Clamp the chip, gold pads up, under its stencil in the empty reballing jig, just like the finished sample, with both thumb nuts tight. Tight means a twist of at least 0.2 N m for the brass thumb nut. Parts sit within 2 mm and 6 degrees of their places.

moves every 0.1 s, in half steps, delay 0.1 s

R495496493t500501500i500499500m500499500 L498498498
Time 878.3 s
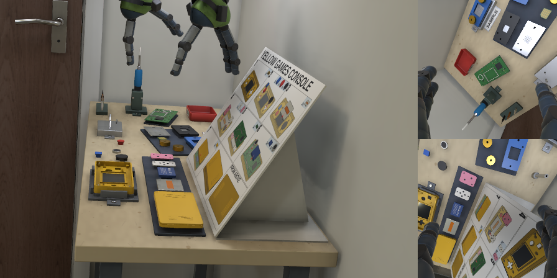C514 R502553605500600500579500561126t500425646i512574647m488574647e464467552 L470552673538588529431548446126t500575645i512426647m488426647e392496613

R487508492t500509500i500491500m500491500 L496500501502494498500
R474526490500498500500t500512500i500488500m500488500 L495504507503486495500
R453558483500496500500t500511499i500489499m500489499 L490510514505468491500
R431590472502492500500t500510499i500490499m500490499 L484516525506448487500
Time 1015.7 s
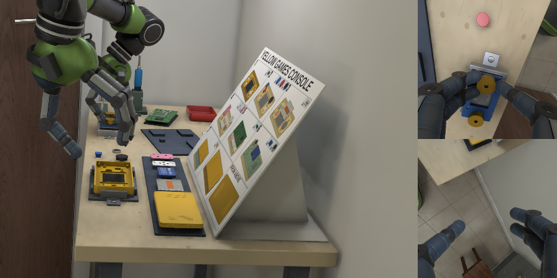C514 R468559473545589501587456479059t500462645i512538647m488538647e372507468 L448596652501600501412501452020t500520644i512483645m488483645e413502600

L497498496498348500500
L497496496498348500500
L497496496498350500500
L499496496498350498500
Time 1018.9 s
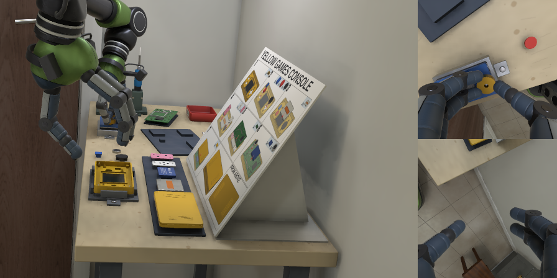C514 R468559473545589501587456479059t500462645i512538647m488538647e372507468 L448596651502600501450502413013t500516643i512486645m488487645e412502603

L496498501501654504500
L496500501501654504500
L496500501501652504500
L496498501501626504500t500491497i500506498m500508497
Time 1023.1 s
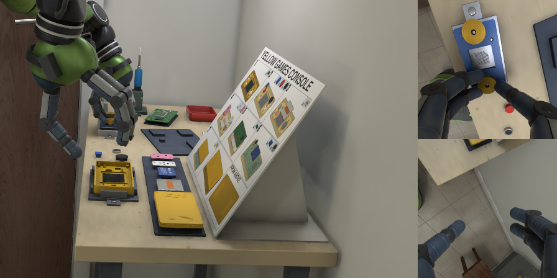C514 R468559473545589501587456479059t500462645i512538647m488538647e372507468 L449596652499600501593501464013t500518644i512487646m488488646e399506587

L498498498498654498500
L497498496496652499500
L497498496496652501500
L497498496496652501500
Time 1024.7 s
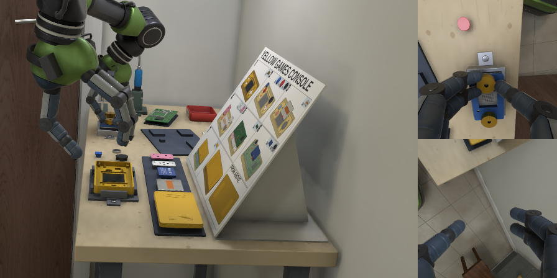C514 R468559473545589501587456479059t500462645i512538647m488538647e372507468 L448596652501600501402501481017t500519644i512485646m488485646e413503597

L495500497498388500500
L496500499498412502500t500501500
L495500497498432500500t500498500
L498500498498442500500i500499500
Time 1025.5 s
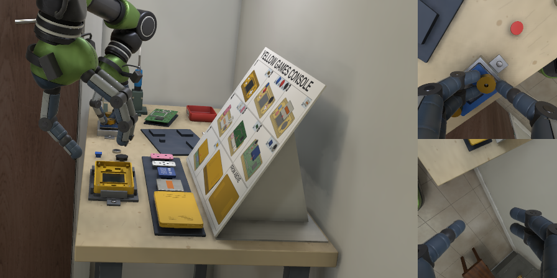C514 R468559473545589501587456479059t500462645i512538647m488538647e372507468 L448596651500600501445500416020t500519644i512482646m488483646e412501603

L498500498500362498500
L500500498498352498500
L500498498498348498500
L499498496498348498500
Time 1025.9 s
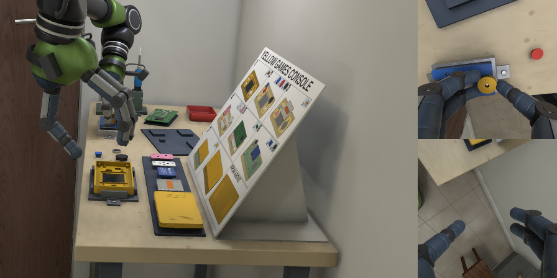C514 R468559473545589501587456479059t500462645i512538647m488538647e372507468 L449596652499600502513502401020t500520644i512482646m488484646e407503600

L499498496497346496500
L500498498497346496500t500498499
L500498498499346496500m500499500
L500500498499346496500
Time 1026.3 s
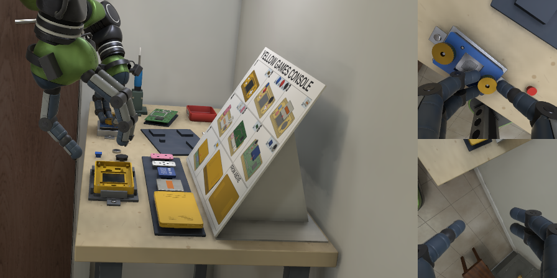C514 R468559473545589501587456479059t500462645i512538647m488538647e372507468 L449596652498600501581502441020t500520644i512482646m488484646e400506589

L500498500501348496500
L501498508503350495500t500498502i500498501m500502501
L502498516503362495500t500499502i500498501
L501500522506372497500t500498501
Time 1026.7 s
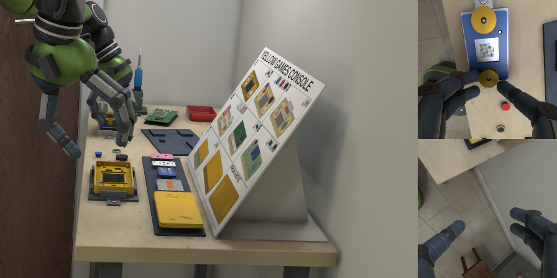C514 R468560472545589501587456478059t500462645i512538647m488538647e372507468 L449596648498600498599502516022t500521645i512481646m488484646e394507576

L501500530506410497500t500496500
L497502535506476497500t500496500
L493502533506536497500t500501501i500501500
L495502507500586500500t500493497i500506498m500506498
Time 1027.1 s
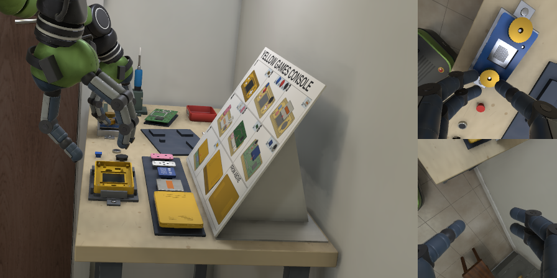C514 R468559473545589501587456479059t500462645i512538647m488538647e372507468 L449595652500600499585500553019t500518645i512480646m488485647e393507575

L497502496502618500500t500487495i500512497m500514495
L500502498502636500500t500482492i500514495m500517493
R500500498 L500496500500466498500 B500500500
L501496504500424498500t500482493m500513494
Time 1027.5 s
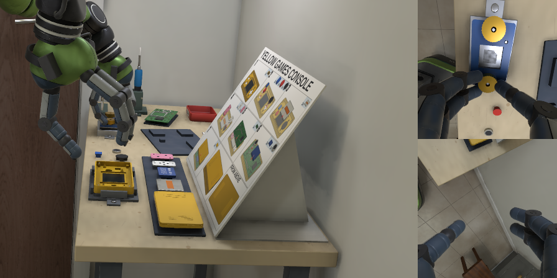C514 R468560473545589501587456479059t500462645i512538647m488538647e372507468 L449596651499600500600501497013t500518644i512485645m488489646e396507581

L498496502i500511496m500510496
hold
hold
L499494504t500491497i500505498m500505498
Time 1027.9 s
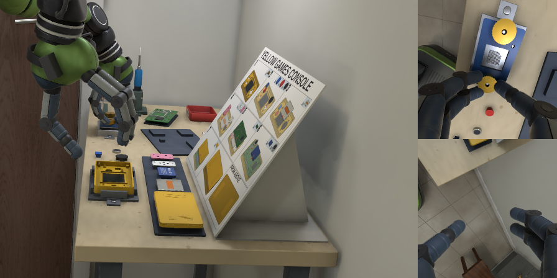C514 R468559474545589501587456479059t500462645i512538647m488538647e372507468 L449596651499600499593501536013t500517644i512486645m488489646e393507576

L499492506t500500499i500500501m500501500
Lt500501500i500498500m500499500
L499492506t500502500i500498500m500498500
Lt500502500i500497499m500498499
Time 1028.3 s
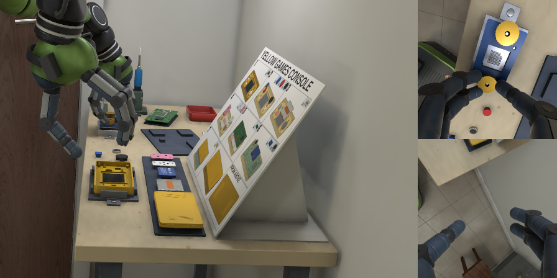C514 R468559474545589501587456479059t500462645i512538647m488538647e372507468 L449595652499600499593501537017t500519644i512484646m488486647e393507576

Lt500502500i500498500
hold
Lt500499500
L500498500500498500500t500498501i500501501m500499500
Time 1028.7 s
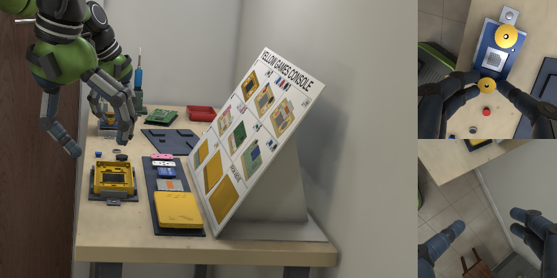C514 R468559474545589501587456479059t500462645i512538647m488538647e372507468 L449595652500600499593501538022t500521644i512482645m488483646e393507576

L500498500500490500500i500502501
L500498500500482500500t500497501i500503501
L498498498500494498500t500496500i500504500
L498498498500514498500t500495500i500504500m500501500
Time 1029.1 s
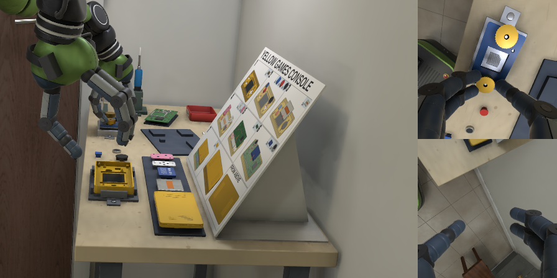C514 R468559474545589501587456479059t500462645i512538647m488538647e372507468 L449595652499600499590501543018t500518645i512484647m488481647e393507576

L498498498500532498500t500495498i500504499m500505499
L498498498500540500500t500483492i500513495m500515495
L498498498500544500500t500475486i500520490m500521491
L498498498500544500500t500481490i500515493m500516493
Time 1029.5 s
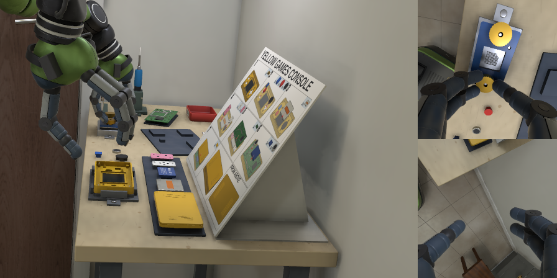C514 R468559474545589501587456479059t500462645i512538647m488538647e372507468 L449594652500600500597500525007t500510642i512488645m488484646e394507577

L497502496500544500500t500487494m500515494
L498502498498544500500i500513494m500515494
L498502498498546500500t500487494i500514494
L498502498498546500500t500486494m500516494
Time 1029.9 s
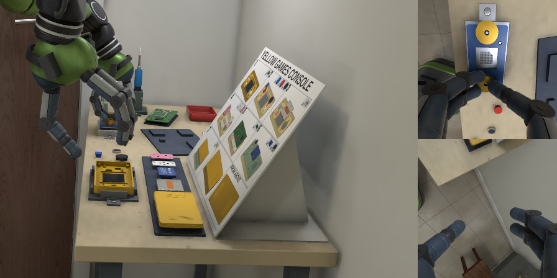C514 R468559474545589501587456479059t500462645i512538647m488538647e372507468 L449594652500600499600500502005t500509642i512488645m488485646e395507580

L497502496500546500500t500485493i500515494
L497502496500544500500t500484492i500516493m500517493
L497502496500544500500m500518492
L497502496498544500500t500482491i500517492
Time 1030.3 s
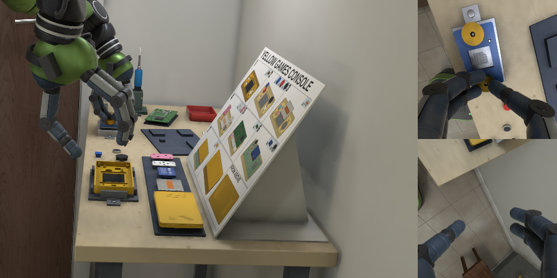C514 R468559474545589501587456479059t500462645i512538647m488538647e372507468 L449594652500600500597500475005t500510642i512489645m488486646e397507584

L497502496498546500500m500519492
L497502496498546500500m500518492
L497504496500546500500t500483491i500516492
L495504497500546500500
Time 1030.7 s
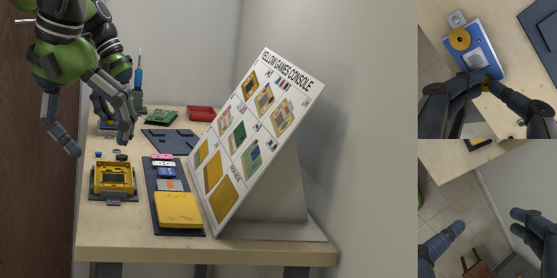C514 R468559474545589501587456479059t500462645i512538647m488538647e372507468 L449594652500600499589500454005t500510642i512489645m488486646e399506588

L495504497500546500500
L495502497498544500500
L495502497498544500500i500516493m500517493
L495502497498542500500
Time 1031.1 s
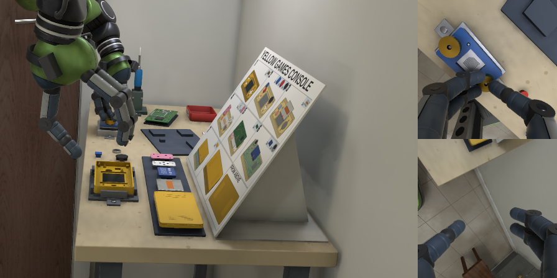C514 R468559474545589501587456479059t500462645i512538647m488538647e372507468 L449594652500600499575499434006t500510642i512489645m488486646e401506592

L495502497500532500500t500483492i500515493
hold
hold
hold
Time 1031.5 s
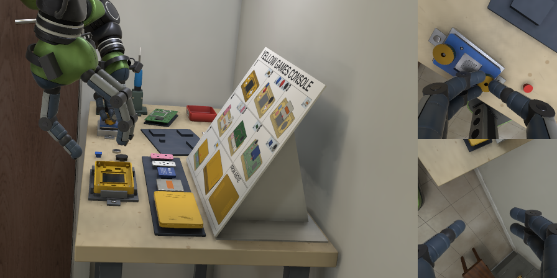C514 R468559474545589501587456479059t500462645i512538647m488538647e372507468 L449594652501600499566499425006t500510642i512489645m488486646e402505594

Lt500484492m500516493
L496504499500500502500
hold
hold
L498498498500500500500
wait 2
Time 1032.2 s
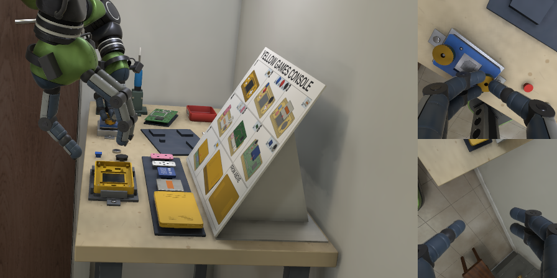C514 R468559474545589501587456479059t500462645i512538647m488538647e372507468 L449594652501600499565499424006t500510642i512489645m488486646e402505594

hold
L498500498500488502500t500485493i500514494
L496502499500480502500t500489495i500510495m500511495
L496504499500480502500t500501500i500500499m500502499
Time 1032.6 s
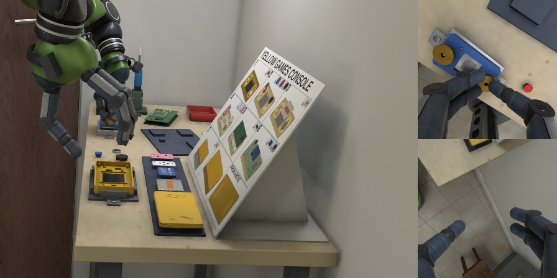C514 R468559474545589501587456479059t500462645i512538647m488538647e372507468 L449594652500600499569499427006t500510642i512489645m488486646e402505594

Lt500511503i500491501m500494501
Lt500513503i500489501m500492501
Lt500515504i500489502m500491501
Lt500515504i500495501m500495501
